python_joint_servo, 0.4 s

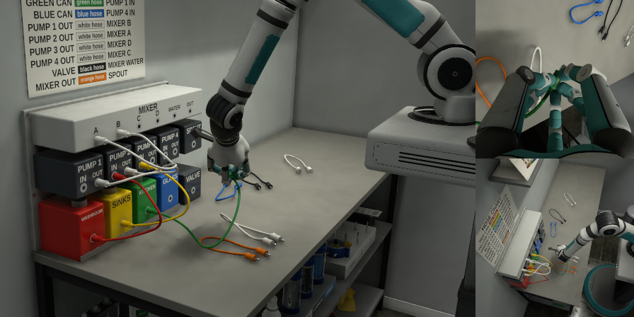R joints -20 43 111 119 -42 37, 570 31 173, 23 -55 -81, -83 -54 14, 11, tips 0 -12 143, 19 -6 146, 7 9 142, -9 14 144, -15 -7 145. Torso joints 878. Base. Camera -118 1255 641, 46 -84 -29, -87 -49 3
arm.servo_j([-0.353, 0.757, 1.936, 2.077, -0.740, 0.644])
arm.gripper.move(0.011)
arm.move_thumb(0.000, -0.012, 0.143)
arm.move_index(0.019, -0.006, 0.146)
arm.move_middle(0.007, 0.009, 0.142)
arm.move_ring(-0.009, 0.014, 0.144)
arm.move_little(-0.015, -0.007, 0.145)
torso.move(0.878)
base.move(0.000, 0.000, 0.000)

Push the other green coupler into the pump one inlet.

arm.servo_j([-0.595, 0.685, 1.975, 2.092, -0.844, 0.431])
arm.gripper.move(0.000)
arm.move_thumb(0.000, -0.011, 0.142)
arm.move_index(0.007, -0.003, 0.140)
arm.move_middle(0.004, 0.006, 0.140)
arm.move_ring(-0.005, 0.007, 0.140)
arm.move_little(-0.007, -0.002, 0.140)
